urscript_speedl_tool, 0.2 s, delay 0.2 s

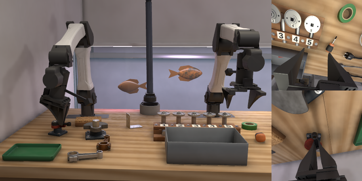R -282 333 1185, -26 96 6, -16 2 -99, 11. L 380 260 1154, -1 100 0, 100 1 -1, 75. Camera 387, 0 17 98, 100 0 0

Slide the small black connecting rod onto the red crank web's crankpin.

speedl(in_tool([0.000, 0.006, 0.001, -0.02, 0.00, 0.01]), a=5) # right
rq_move(175) # right
speedl(in_tool([0.000, 0.000, 0.000, 0.00, 0.00, 0.00]), a=5) # left
rq_move(0) # left
